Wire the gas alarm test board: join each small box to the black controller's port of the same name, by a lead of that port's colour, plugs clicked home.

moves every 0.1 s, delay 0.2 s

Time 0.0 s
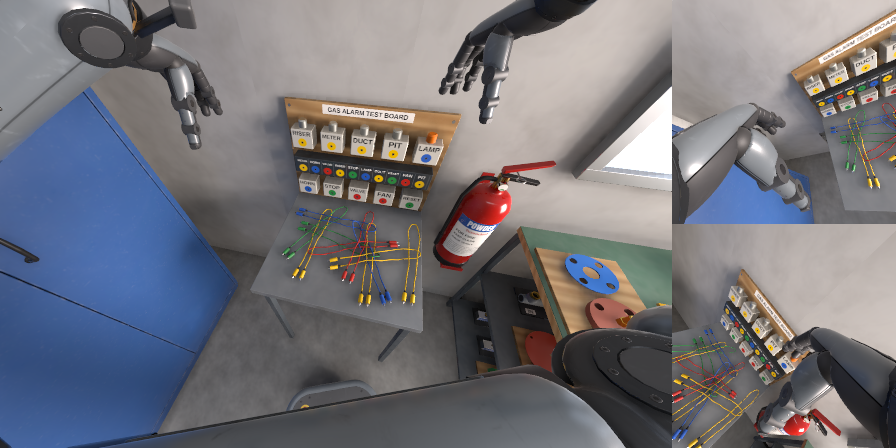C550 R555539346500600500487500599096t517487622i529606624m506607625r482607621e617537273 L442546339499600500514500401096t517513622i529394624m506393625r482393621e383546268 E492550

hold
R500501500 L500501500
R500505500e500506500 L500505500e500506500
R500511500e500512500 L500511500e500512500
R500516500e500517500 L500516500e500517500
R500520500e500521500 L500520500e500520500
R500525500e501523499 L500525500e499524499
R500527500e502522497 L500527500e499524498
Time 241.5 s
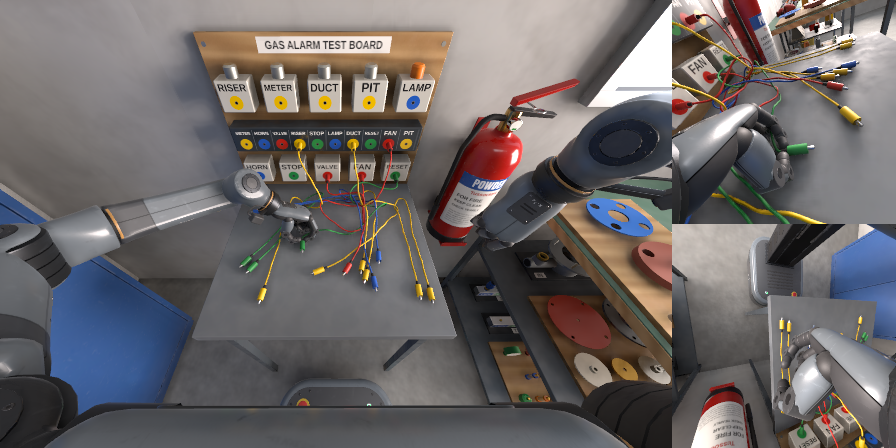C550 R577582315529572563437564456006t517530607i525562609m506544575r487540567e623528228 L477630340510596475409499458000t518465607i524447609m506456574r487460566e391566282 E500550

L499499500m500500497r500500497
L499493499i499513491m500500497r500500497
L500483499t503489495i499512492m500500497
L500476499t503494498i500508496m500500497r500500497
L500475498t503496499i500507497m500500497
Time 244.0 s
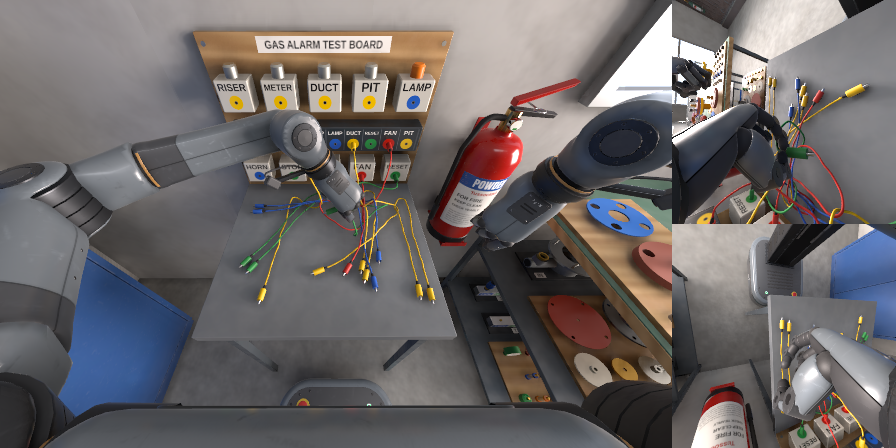C550 R577582315529572563437564456006t517530607i525562609m506544575r487540567e623528227 L506597341513583555431467565000t515462607i524448609m506455564r486457556e408552298 E500550

L520490506518532507500t503490495i499510493
L520490508518532508500t503491496i499509494
L521490510518532508500t503493497i499508495m500500499
L521490513517533508500i499507496
L520491519516533508500
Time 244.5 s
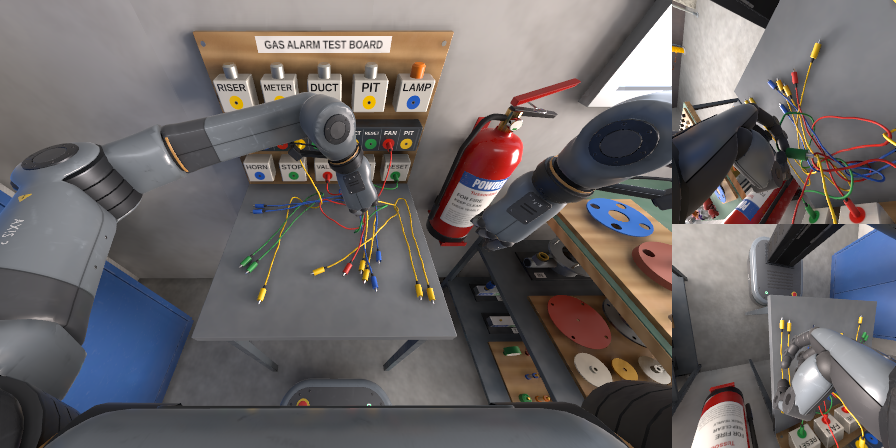C550 R577582315529572563437564456006t517530607i525562609m506544575r487540567e623528227 L519591346541564565483435574000t515462607i524449609m506455563r486457556e419548303 E500550

L518492524516532509500
L514495531513528508500t503493497i499508495
L510496536510522506500t503492496i499509494m500500501
L505498538506512503500t503492497
L502499537t503491496i499510493
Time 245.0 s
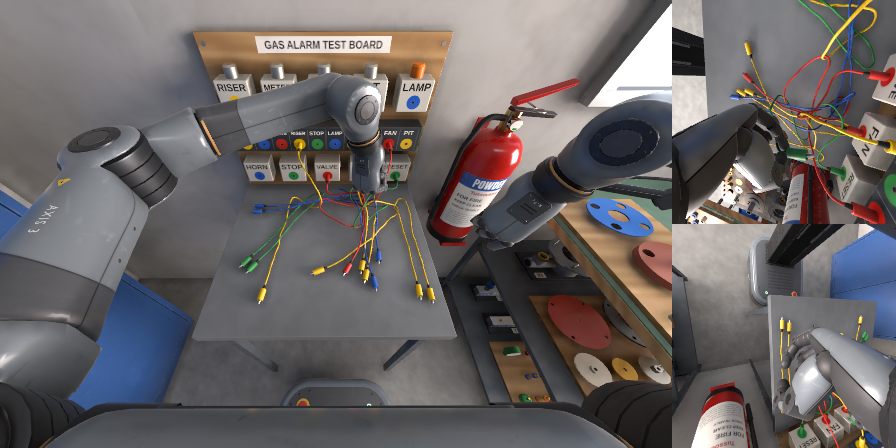C550 R577582315529572563437564456006t517530607i525562609m506544575r487540567e623528227 L529587360565556552530419551000t515462607i524448610m506455563r486457556e432546307 E500550

L500500532501500500500t504489495i499511492
L500499524t504488494i499512491
L500499513t505486493i499514490
Lt504488494i499513491
Lt504492497i500509495m500500499
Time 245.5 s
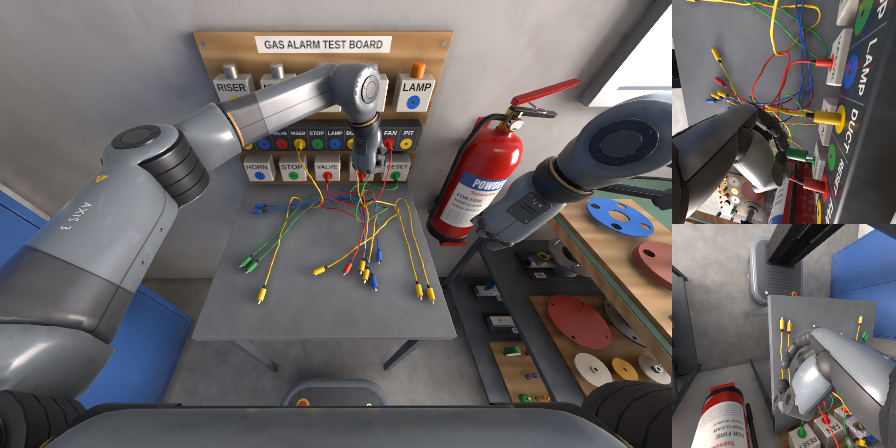C550 R577582315529572563437564456006t517530607i525562609m506544575r487540567e623528227 L529587375566556551532418548000t515462607i524449609m506455564r486457556e441546308 E500550

L499500500t504494497i500507495
hold
L500500501
L501501503499497498500
L503502505498493496500
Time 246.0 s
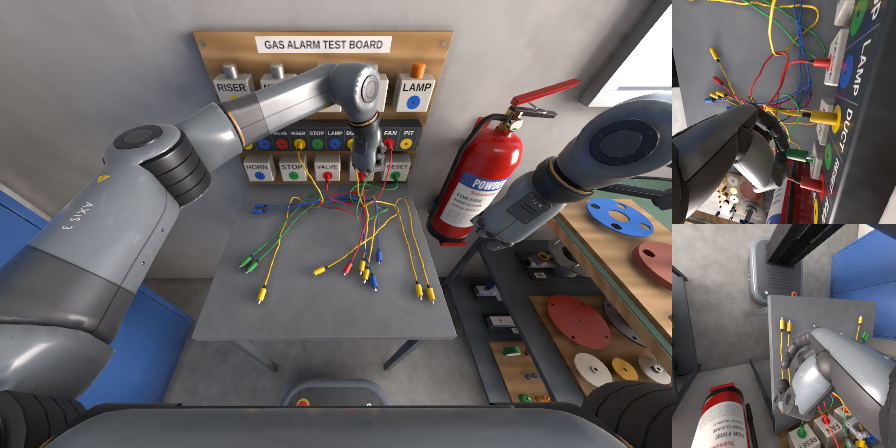C550 R577582315529572563437564456006t517530607i525562609m506544575r487540567e623528227 L529587375566555551532418548000t515462607i524449609m506455563r486457556e441546308 E500550

L503503506498492495500
L503502505499493496500
L501501503499495498500
hold
hold
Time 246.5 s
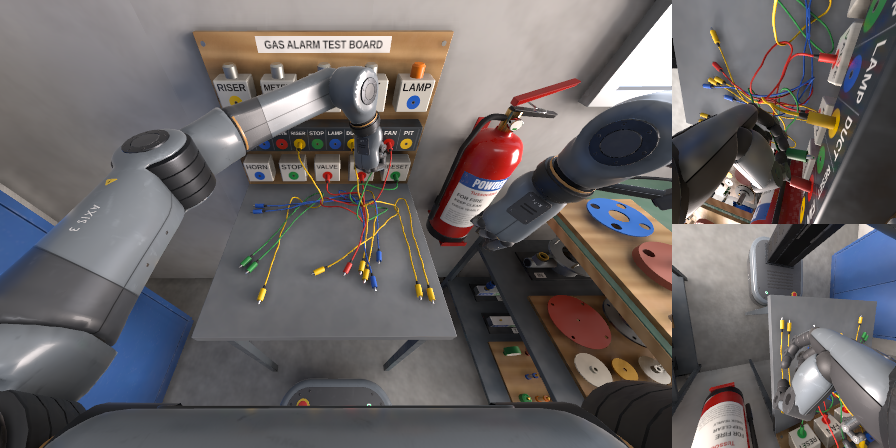C550 R577582315529572563437564456006t517530607i525562609m506544575r487540567e623528227 L530588378563553557520418554000t515462607i524449609m506455563r486457556e443548308 E500550

hold
L499499500501502501500
L499499501501503501500
L499499503500502501500
L499499504
L499499504
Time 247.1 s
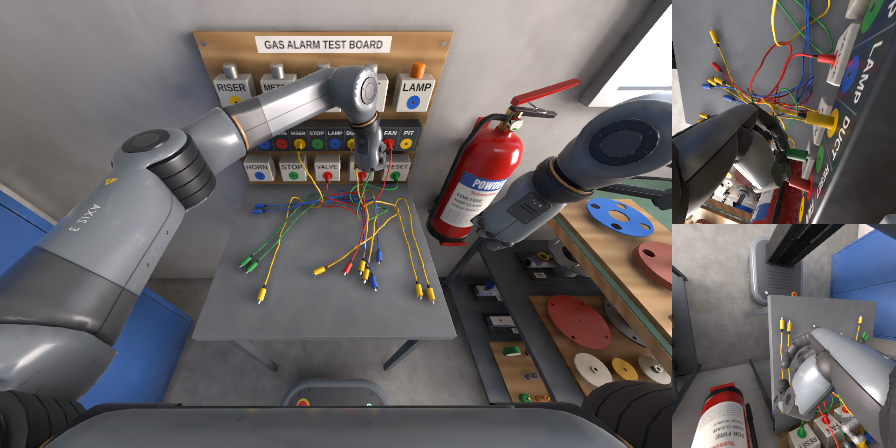C550 R577582315529572563437564456006t517530607i525562609m506544575r487540567e623528227 L530588379564553556522418552000t515462607i524449609m506455563r486457556e443547308 E500550

L499499503501501500500
L498499501502501501500
L496498501502501502500
L495497501503502502500t503491496i499509494m500500501
L494497501503502503500t504490495i499511493
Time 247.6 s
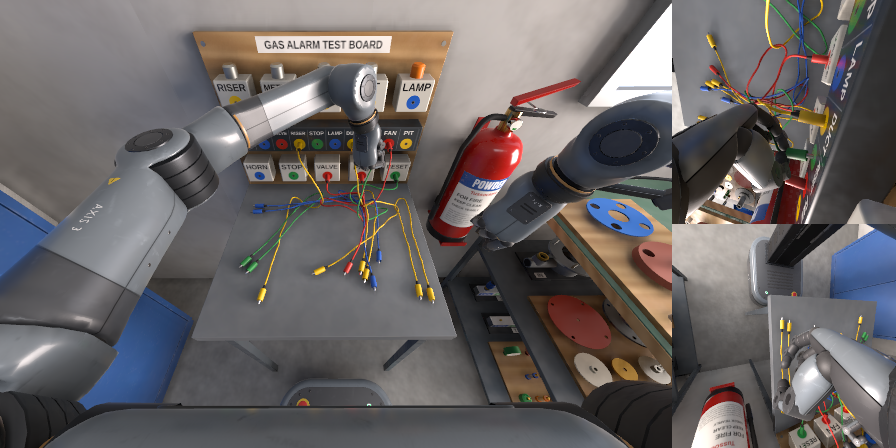C550 R577582315529572563437564456006t517530607i525562609m506544575r487540567e623528227 L529587380564553556524417551000t515462607i524448609m506455563r486457556e443547308 E500550

L493496501504502503500t504488495i499513492
L494495501504502503500t504487494i499514490
L495495501504502503500t505486493i499516489
L496494501504502502500t505486492i499517487
hold
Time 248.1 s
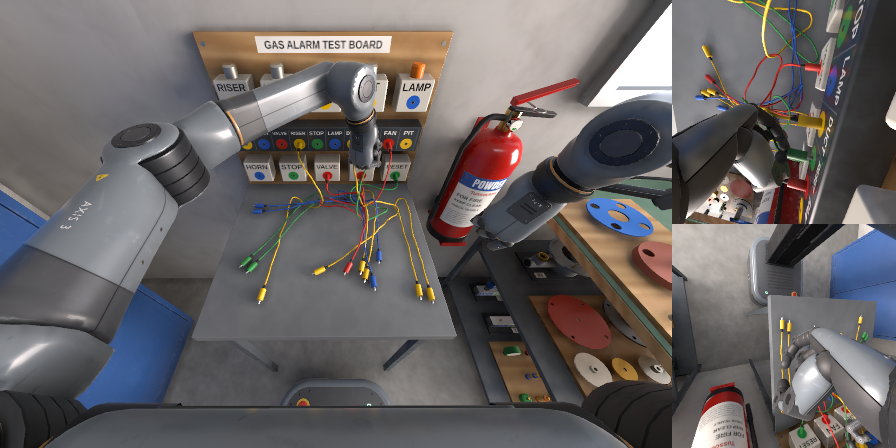C550 R577582315529572563437564456006t517530607i525562609m506544575r487540567e623528227 L527586380563553557530416545000t515461607i524447611m506455564r486457556e440545308 E500550

L499496502501500501500t505486492
hold
hold
hold
hold
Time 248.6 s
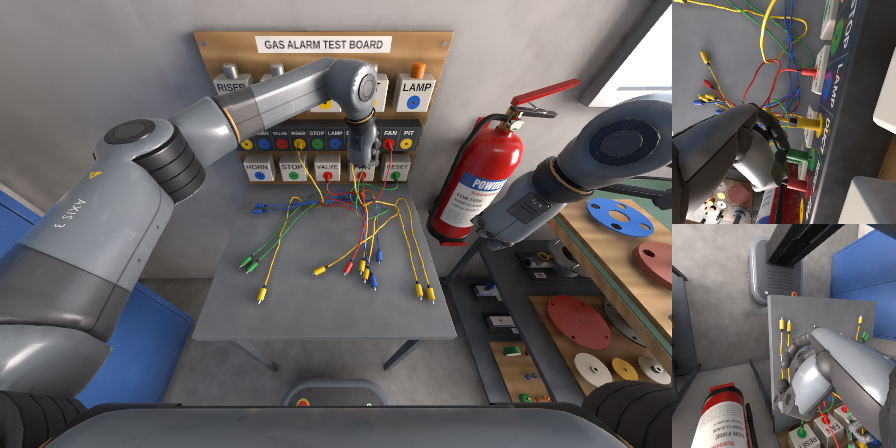C550 R577582315529572563437564456006t517530607i525562609m506544575r487540567e623528227 L526585380562553557533416543000t515460607i524447611m506455564r486457556e440544308 E500550

hold
L501496502
L501494504
L501493506
L500495508
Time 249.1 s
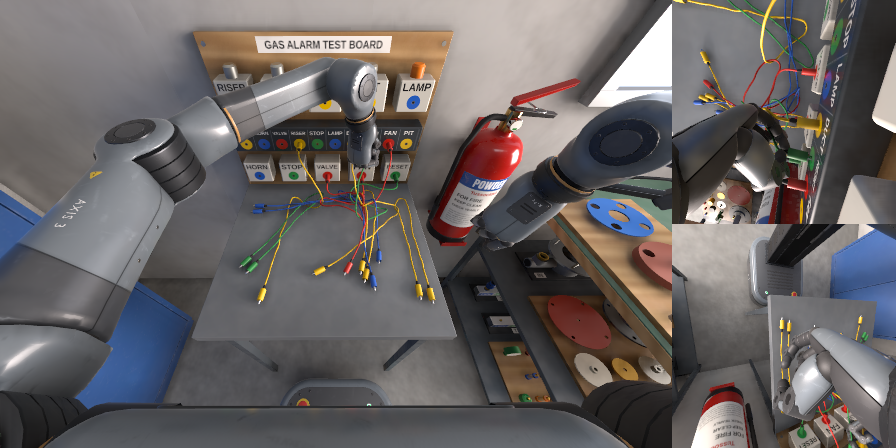C550 R577582315529572563437564456006t517530607i525562609m506544575r487540567e623528227 L526585380562553557533416543000t515460606i524446611m506455564r486457556e441544308 E500550

L499496508
L499496509
L500496509
L501497510
hold
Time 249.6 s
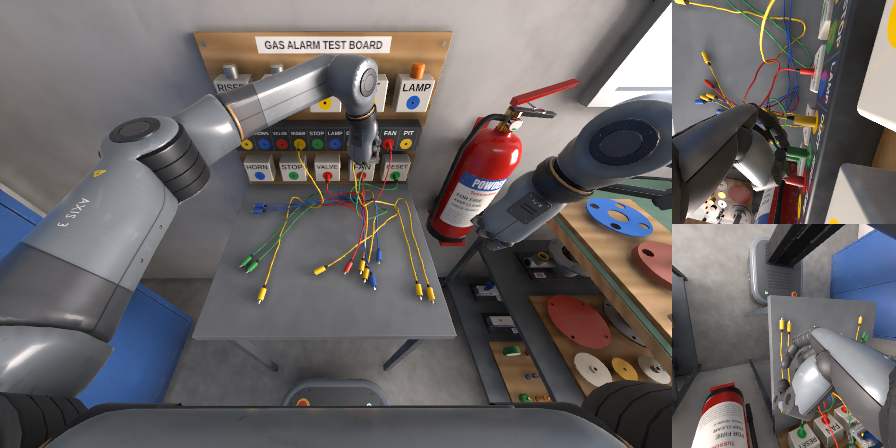C550 R577582315529572563437564457006t517530607i525562609m506544575r487540567e623528228 L526584381563554557533416543000t515459606i525445612m506455564r486457556e442544309 E500550

L501499507
L500498503
L499498499
L499498498
L499498497
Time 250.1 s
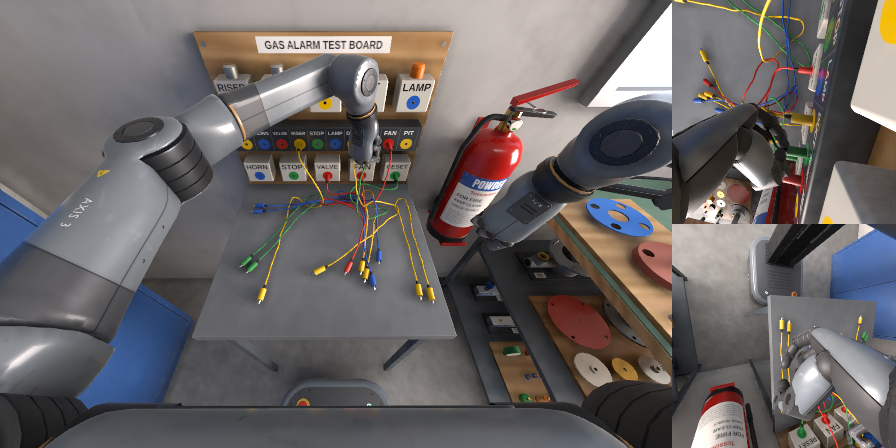C550 R577582315529572563437564456006t517530607i525562609m506544575r487540567e623528227 L527584382562553557533416543000t515459606i525445612m506455564r486457556e442544308 E500550

hold
hold
hold
Lt504493496i499513490m500501502r500501502
Lt503503500i500502495m500500506r500502506
Lt502510502i501493497m500501510r500502506
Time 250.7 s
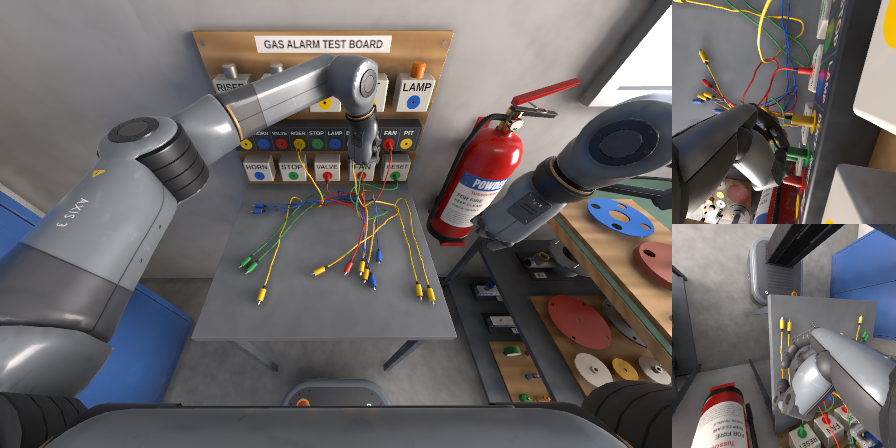C550 R577582315529572563437564456006t517530607i525562609m506544575r487540567e623528227 L526584381563553557533416543000t515459606i525445612m506455564r486457557e442544308 E500550

Lt502511502i501492497m500500509r500501505
Lt501510501i501492499r500501505
Lt500504500i500494500r500501504
Lm500500501r500500503
Lt500499500
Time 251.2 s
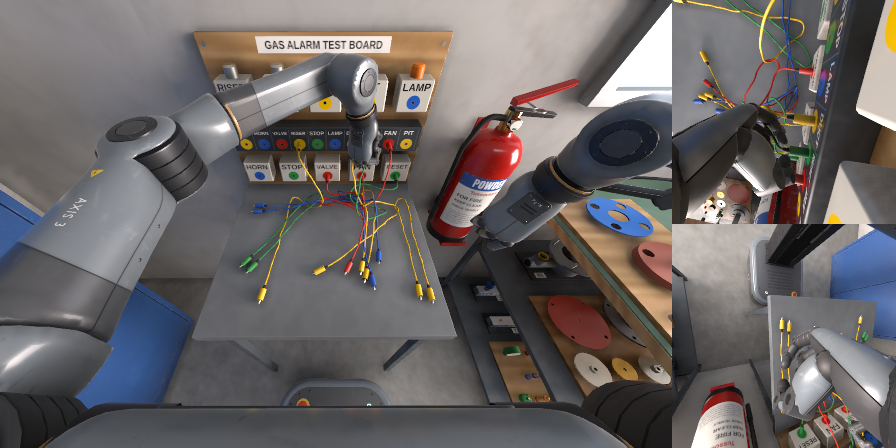C550 R577582315529572563437564456006t517530607i525562609m506544575r487540567e623528227 L526583381563553557533415542008t518471608i526436608m506456575r487460565e441543308 E500550

hold
L499499499i500501500
L497498497
L495496494i500502501
L492493487
L490491479
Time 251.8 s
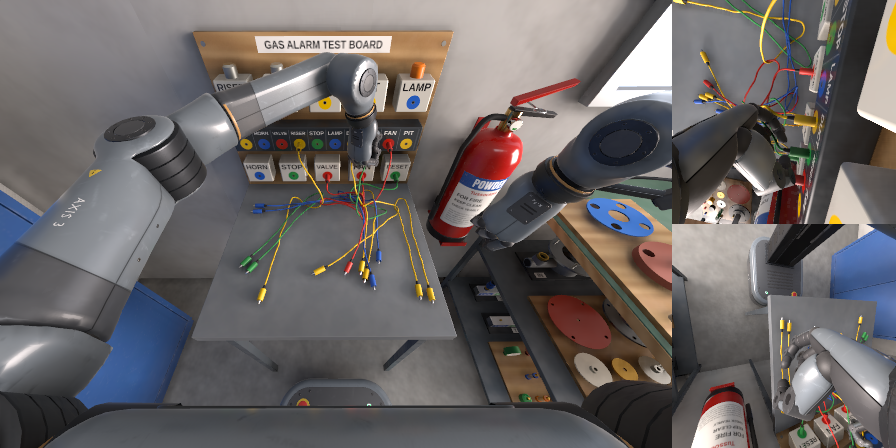C550 R577582315529572563437564456006t517530607i525562609m506544575r487540567e623528227 L526583380563553557533415542008t517470608i526436608m506456575r487460567e439543308 E500550

L493492467i500501500
L497494457
L496496449
L490497446
L476503450
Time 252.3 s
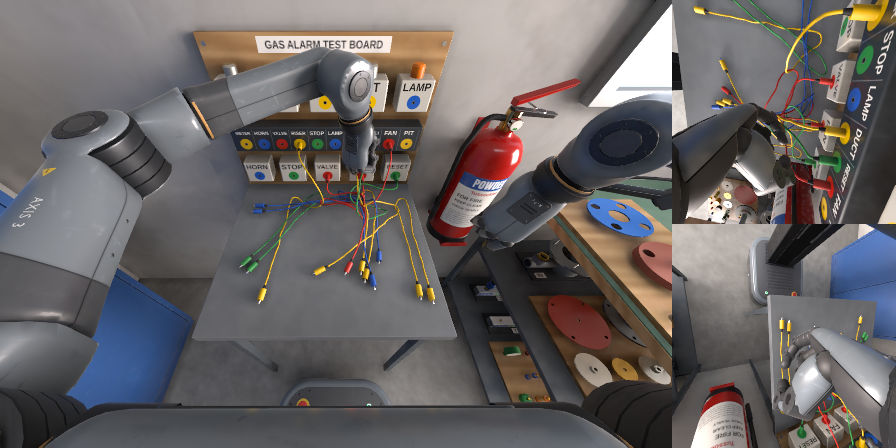C550 R577582315529572563437564456006t517530607i525562609m506544575r487540567e623528227 L522579363563553558533415542007t518470608i525437609m506456575r487460567e426540305 E500550

L463510457500502500500
L457515470504509503500
L456517483509516508500
L460517491512523513500
L465515495514528516500
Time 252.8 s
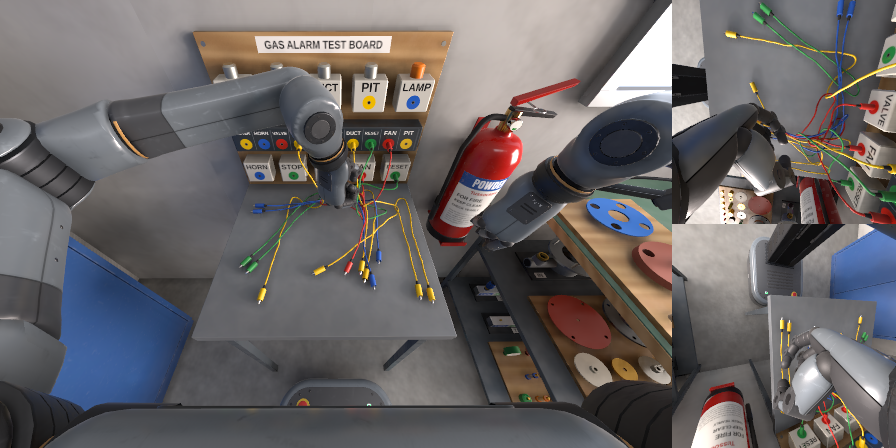C550 R577582315529572563437564456006t517530607i525562609m506544575r487540567e623528227 L505584340566552555539414534007t518470608i525437609m506456575r487460567e403540294 E500550

L469514498514529517500
L471513500513529519500e483493482
L473512501511529520500e488491485
L474511502510529521500
L475511502509529522500
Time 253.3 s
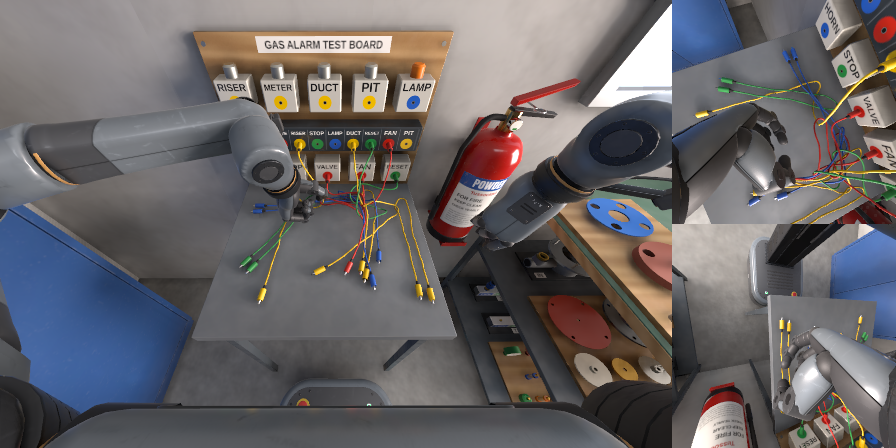C550 R577582315529572563437564456006t517530607i525562609m506544575r487540567e623528227 L487592337571562533569430483007t518470608i525437609m506456575r487460567e391538283 E500550

L477511502508529523500
L477512503507528523500
L477512504506528524500
L477513504505528525500
L476514505503528525500
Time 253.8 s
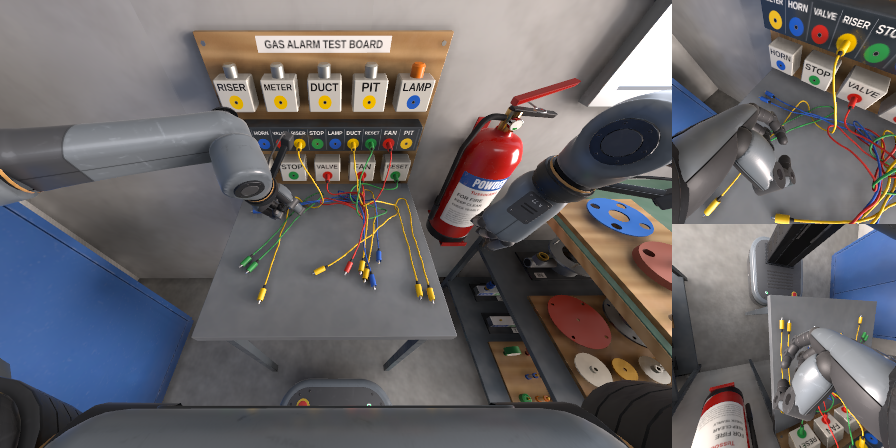C550 R577582315529572563437564456006t517530607i525562609m506544575r487540567e623528227 L473599338552585510568467435007t518470608i525437609m506456575r487460567e387535278 E500550

L474517506502526525500
L471519509501523523500
L465524517500514514500
L461529526500505504500
L467528536e500508502
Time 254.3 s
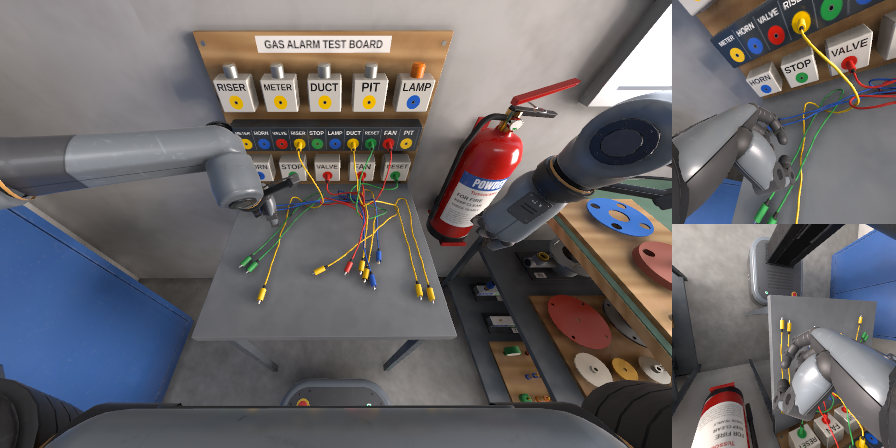C550 R577582315529572563437564456006t517530607i525562609m506544575r487540567e623528227 L457609342512599500537495407007t518470608i525437609m506456575r487460567e386536276 E500550

L478522543
L489515544
L496510541
L500504535
L501502527
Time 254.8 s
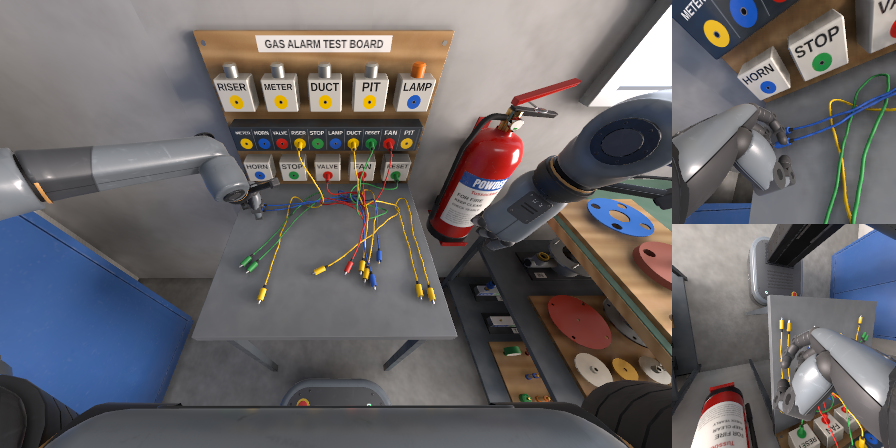C550 R577582315529572563437564456006t517530607i525562609m506544575r487540567e623528227 L444621363510599499535496407007t518470608i525437609m506456575r487460567e390541282 E500550

L501501515
hold
hold
hold
L506505498500502500500
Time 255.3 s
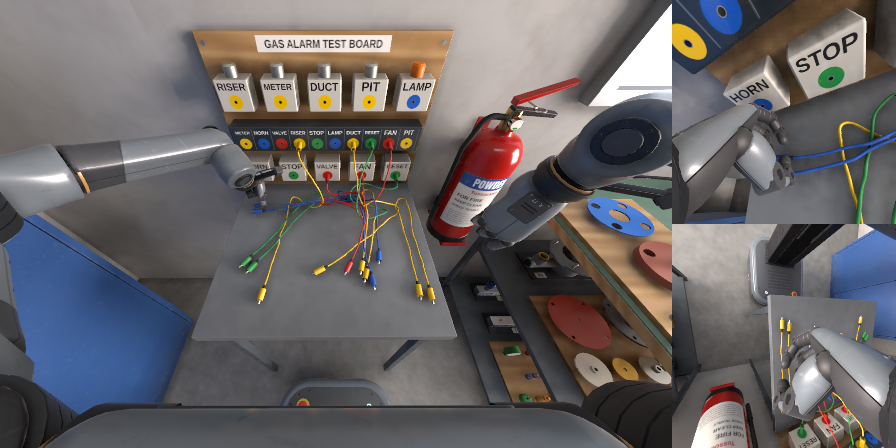C550 R577582315529572563437564456006t517530607i525562609m506544575r487540567e623528227 L444623373511599500536496407007t518470608i525437609m506456575r487460567e393544286 E500550

L511512497500505501500
L510514498
L505512499500501500500
L502510500
L501508500
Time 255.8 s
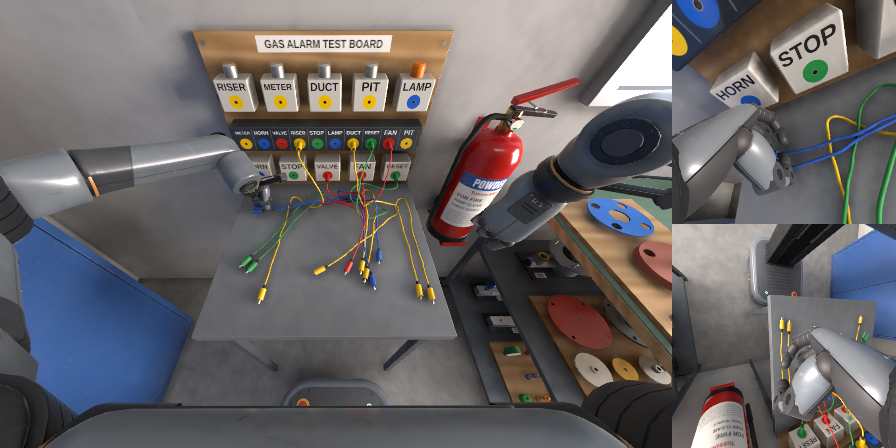C550 R577582315529572563437564456006t517530607i525562609m506544575r487540567e623528227 L448627372510599499532496405007t518470608i525437609m506456575r487460567e394546288 E500550

L500505500
L500503500
L500503500
hold
Lt500499501i500503500
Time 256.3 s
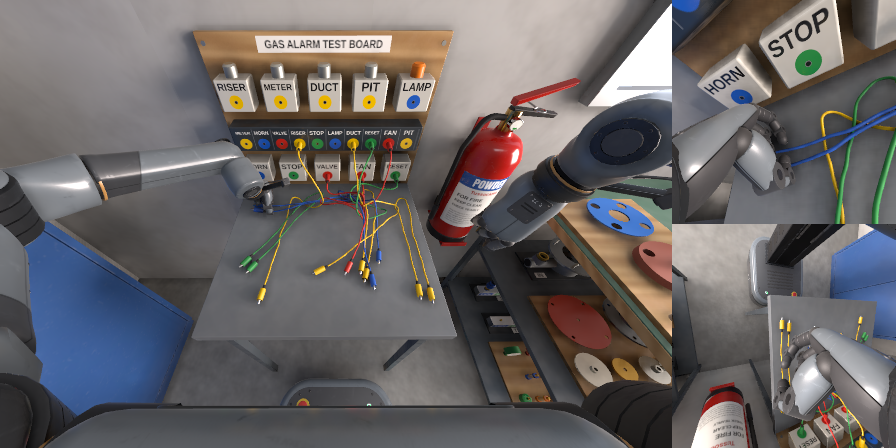C550 R577582315529572563437564456006t517530607i525562609m506544575r487540567e623528228 L448630372510599499531496405006t517470607i525437609m506456575r487460567e395547288 E500550

Lt500497501i499505500
Li499505500
Lt500496500i499505499
Li499505500
Lt501502500i500505500
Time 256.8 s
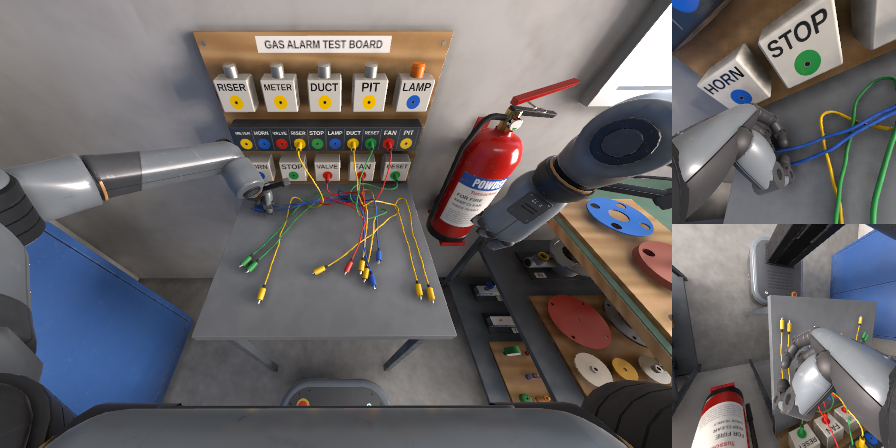C550 R577582315529572563437564457006t517530607i525562609m506544575r487540567e623528228 L448630372511599499531496405002t517468608i525443609m506456575r487460567e395547289 E500550

Li500505500
Li499505499
Li500505499
Lt500500501i500501500
Lt501493499i500504497m500500498r500500499
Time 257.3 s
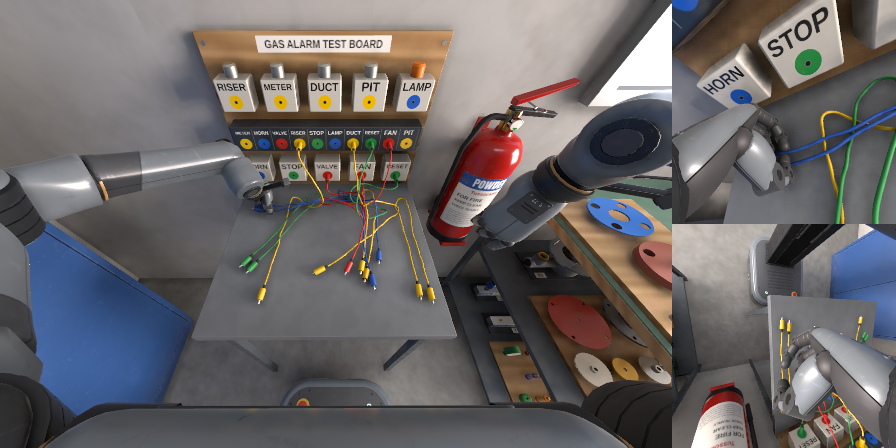C550 R577582315529572563437564456006t517530607i525562609m506544575r487540567e623528227 L448630372511599499531496405000t517469607i524450609m506456575r487460567e395547288 E500550

Lt501487496i499509493m500500497r500500497
Lt502483493i499513490
L499498500i499513491m500500497r500500497
L499495500t502487495m500500497r500500497
L500495500m500500497
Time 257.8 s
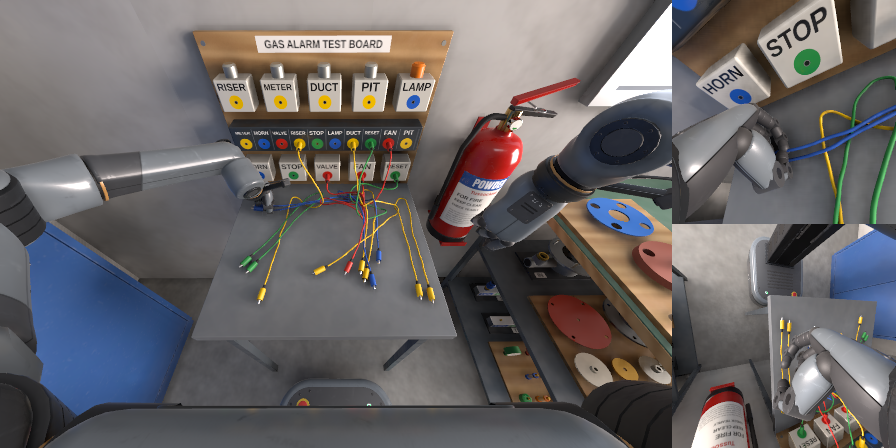C550 R577582315529572563437564456006t517530607i525562609m506544575r487540567e623528227 L448630372510599499531496405000t517462605i524454606m506456572r487460564e395547288 E500550

L500497500t502487494i499512491m500500497r500500497
Lm500500497r500500497
Lm500500497
Lm500500497r500499497
Lm500500497
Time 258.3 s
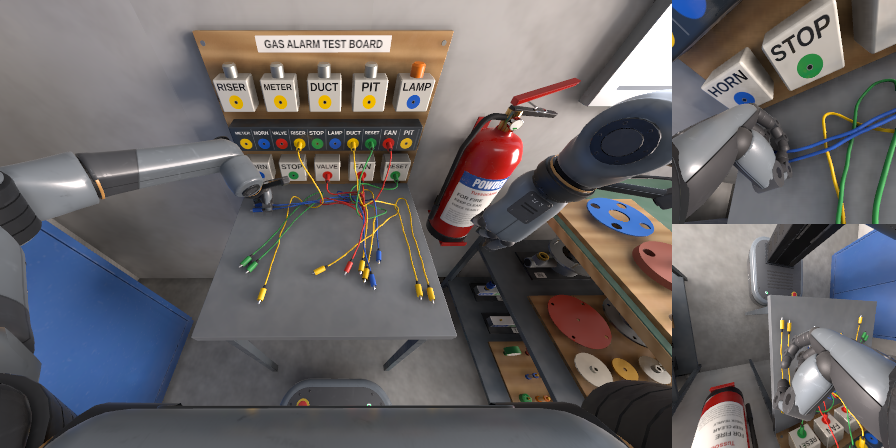C550 R577582315529572563437564456006t517530607i525562609m506544575r487540567e623528227 L448628372510599499532496405000t517462606i524454607m506456567r487459559e395546288 E500550

L500497500t502489495i499509492m500500499r500499500
L500493500t501497499i500499498m500501504r500501504
L500486500t500505501i501487501m500500509r500500507
L500480500t500508502i501485502m500500509r500500507
L500483500t500510502i501485502r500500506
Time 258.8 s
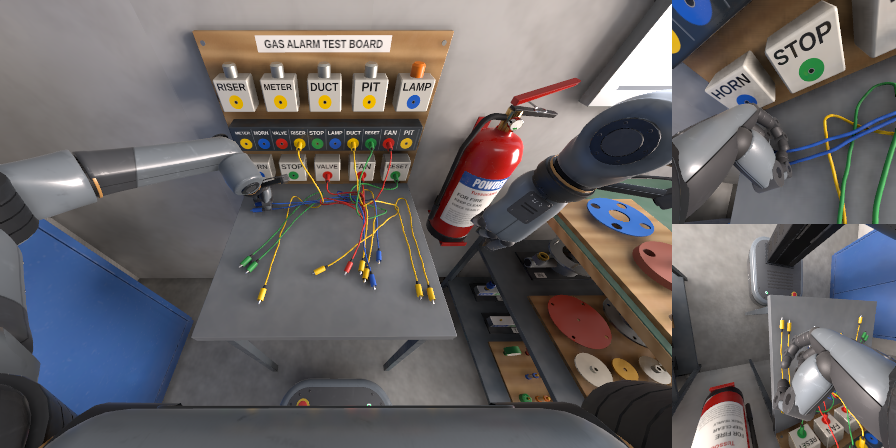C550 R577582315529572563437564456006t517530607i525562609m506544575r487540567e623528227 L448625372510599499531496405000t517462606i524450607m506457569r487459561e394545287 E500550

Li501492501r500501503
L500499500t500502500i500498500
Li500501500
Lt500499500
L500505500500499500500
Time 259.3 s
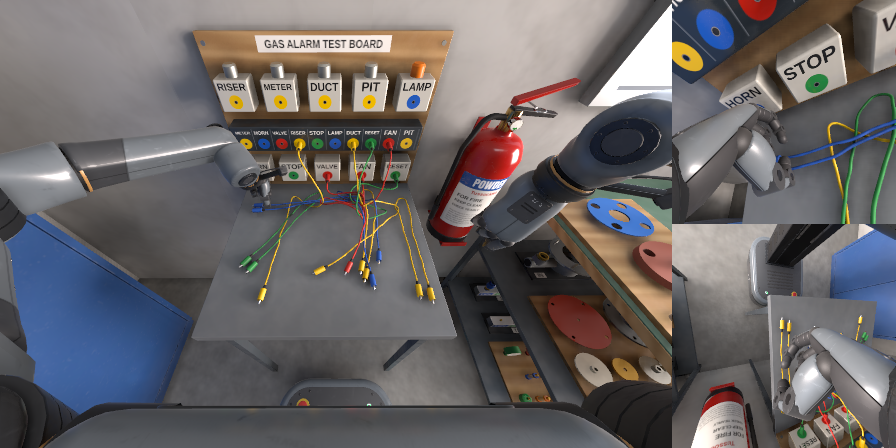C550 R577582315529572563437564456006t517530607i525562609m506544575r487540567e623528227 L448621372510599499531496405008t517471607i525437609m506456575r487460567e394543286 E500550

L499514501500497500500
L499518502500496500500
L500516501
L502512500
L502509500
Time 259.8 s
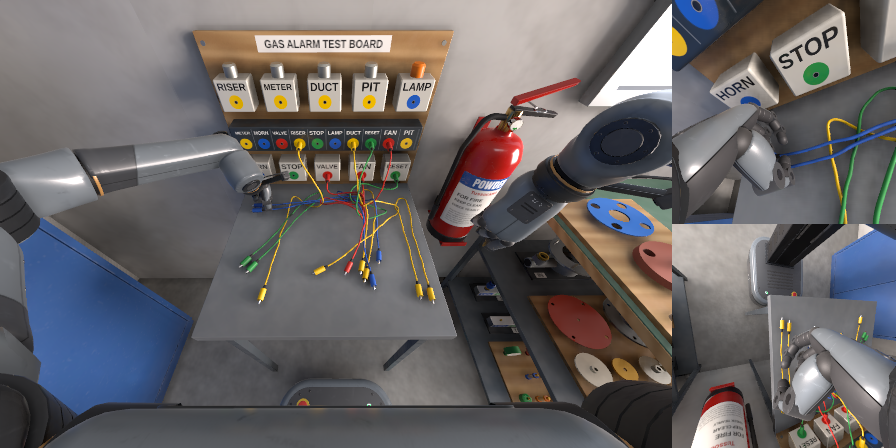C550 R577582315529572563437564456006t517530607i525562609m506544575r487540567e623528227 L448627373510599500535496407007t517470607i525437609m506456575r487460567e395546288 E500550

L500506500
L499504500
L499504499
hold
Lt501499501
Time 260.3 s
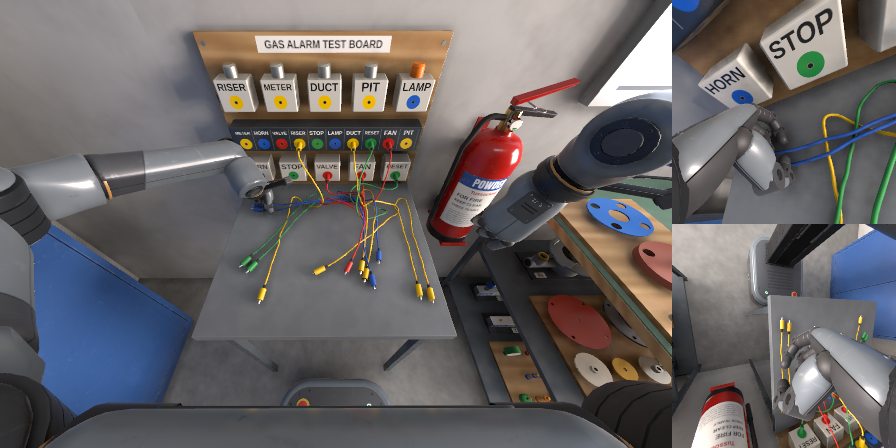C550 R577582315529572563437564457006t517530607i525562609m506544575r487540567e623528228 L448630373511599500535496406007t517470607i525437609m506456575r487460567e396548289 E500550

Li500503500
Lt500497501i499505500
hold
Lt500497500i500505500
Lt500502500i499505500
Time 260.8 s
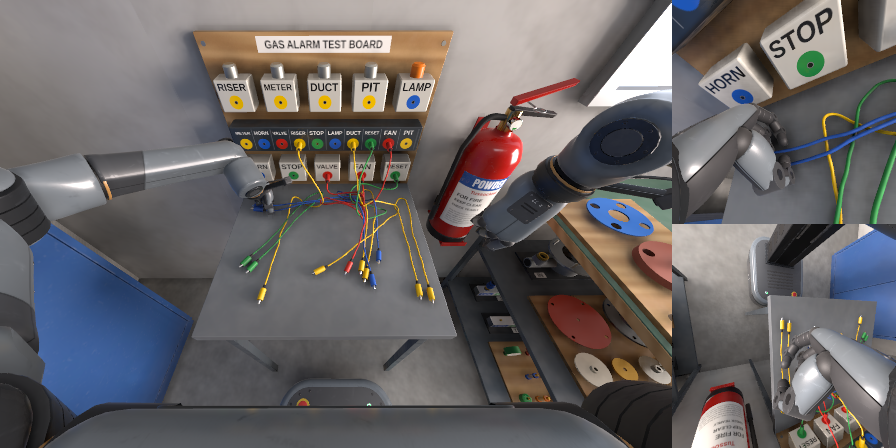C550 R577582315529572563437564457006t517530607i525562609m506544575r487540567e623528228 L448630373511599500535496406003t517469607i525441609m506456575r487460567e396548289 E500550

Li499505500
Li499505500
Lt500501501i500505500
Lt500501501i500505499
Li500505498
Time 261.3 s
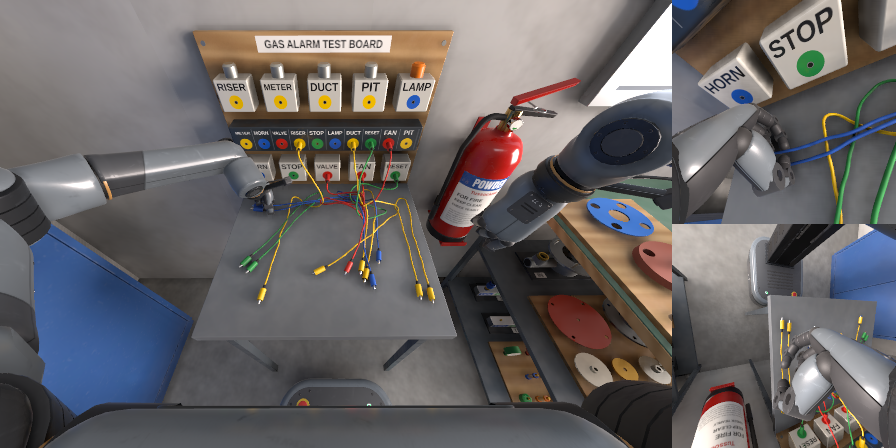C550 R577582315529572563437564456006t517530607i525562609m506544575r487540567e623528227 L448630373511599500535496407001t517470606i524449609m506456575r487460567e396548289 E500550

Lt501495499i500505497m500500499r500500499
Lt501488497i499509494m500500497r500500497
L500502500t502484495i499512491
L499498500t502484495i499512491m500500497r500500497
L499495500i499511491m500500497r500500497
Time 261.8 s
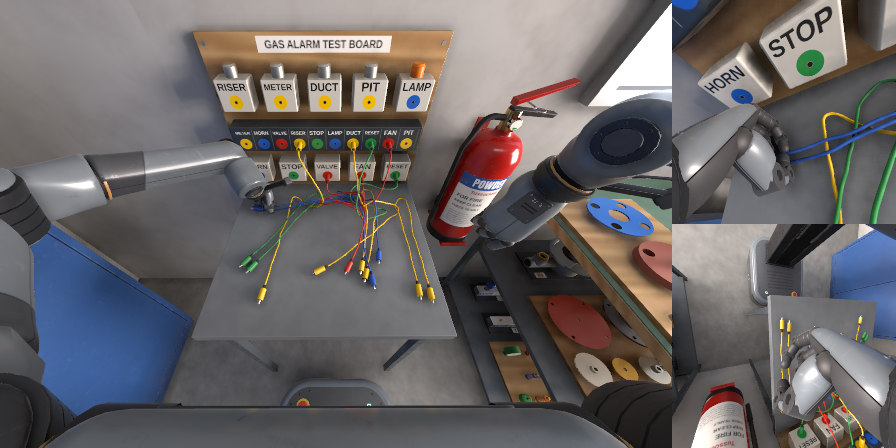C550 R577582315529572563437564456006t517530607i525562609m506544575r487540567e623528228 L448630373511599500535496406000t518465605i524455607m506456572r487460564e396548289 E500550

L500496500t501487495m500500497r500500497
L500498500m500500497r500500497
Lt502487494i499512491m500500497r500500497
Lm500500497
Lm500500497r500499498
